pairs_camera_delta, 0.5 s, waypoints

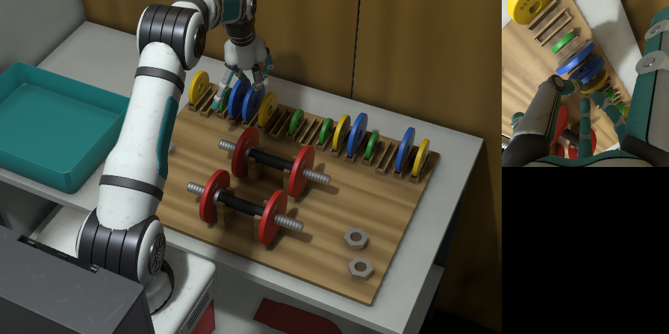R 0 -212 1837, 12 54 83, 89 31 -33, 23, tips 0 -19 146, 113 -37 129, 11 16 146, -11 15 146, -113 -37 129. Base. Camera 1354, -3 -69 -73

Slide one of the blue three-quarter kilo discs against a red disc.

position x=+6 y=-3 z=+25 rotation rx=+0.5 ry=+0.1 rz=-0.2 grip=-1 thumb thumb_x=+0 thumb_y=+0 thumb_z=+0 index index_x=+0 index_y=+0 index_z=-1 middle middle_x=-1 middle_y=+0 middle_z=+0 ring ring_x=+0 ring_y=+0 ring_z=+0 little little_x=+0 little_y=+0 little_z=+0 | base forward=+0 left=+0 turn_left=+0.0
